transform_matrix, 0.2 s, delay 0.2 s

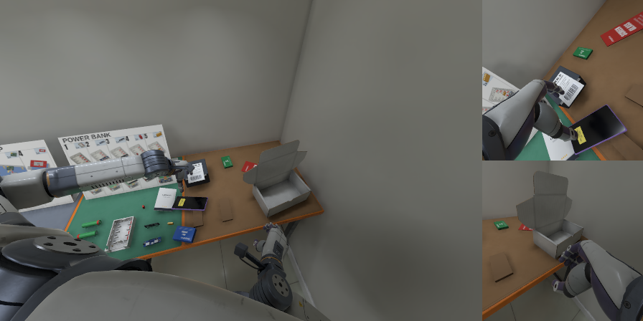R 340 19 101, 34 39 -86, 89 -42 17, 40, tips 15 20 124, 21 74 125, 4 74 125, -12 75 122, -27 77 109. L 450 388 124, -8 -3 -100, -97 -23 8, 84, tips 15 2 125, 24 -96 126, 6 -98 125, -10 -40 66, -21 -39 59. Base. Camera 127 26 692, 66 22 -72, 31 -95 0
right matrix: 0.295 0.892 0.343 0.340 0.822 -0.420 0.386 0.019 0.488 0.168 -0.856 0.101; gripper: 0.040; thumb: 0.015 0.020 0.124; index: 0.021 0.074 0.125; middle: 0.004 0.074 0.125; ring: -0.012 0.075 0.122; little: -0.027 0.077 0.109
left matrix: 0.233 -0.970 -0.076 0.450 -0.972 -0.231 -0.029 0.388 0.011 0.081 -0.997 0.124; gripper: 0.084; thumb: 0.015 0.002 0.125; index: 0.024 -0.096 0.126; middle: 0.006 -0.098 0.125; ring: -0.010 -0.040 0.066; little: -0.021 -0.039 0.059
base: 0.000 0.000 0.000

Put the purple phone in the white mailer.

right matrix: 0.294 0.892 0.344 0.339 0.821 -0.420 0.387 0.019 0.489 0.169 -0.856 0.101; gripper: 0.039
left matrix: 0.241 -0.965 -0.101 0.407 -0.970 -0.239 -0.038 0.369 0.013 0.107 -0.994 0.096; gripper: 0.086; thumb: 0.015 0.004 0.125; index: 0.024 -0.097 0.126; middle: 0.006 -0.098 0.126; ring: -0.010 -0.040 0.067; little: -0.021 -0.040 0.059
